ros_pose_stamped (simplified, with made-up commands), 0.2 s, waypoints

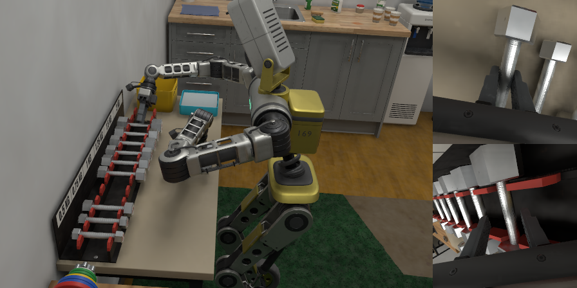R 537 -262 77, 14 64 -76, 0 -76 -65, 46. L 320 21 46, 24 0 -97, 2 -100 0, 19. Base. Camera 223 1333 942, 0 -86 -52, -100 -3 5
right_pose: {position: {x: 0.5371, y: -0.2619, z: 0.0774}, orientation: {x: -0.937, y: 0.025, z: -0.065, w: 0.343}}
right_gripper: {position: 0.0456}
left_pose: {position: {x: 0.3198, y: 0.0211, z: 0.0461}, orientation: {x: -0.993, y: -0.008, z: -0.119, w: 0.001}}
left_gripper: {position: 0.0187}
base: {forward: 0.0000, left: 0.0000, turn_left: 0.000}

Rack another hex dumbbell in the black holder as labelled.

right_pose: {position: {x: 0.5247, y: -0.2634, z: 0.1174}, orientation: {x: -0.937, y: 0.025, z: -0.064, w: 0.343}}
right_gripper: {position: 0.0276}
left_pose: {position: {x: 0.3257, y: 0.0253, z: 0.1021}, orientation: {x: -0.992, y: -0.007, z: -0.122, w: 0.000}}
left_gripper: {position: 0.0000}
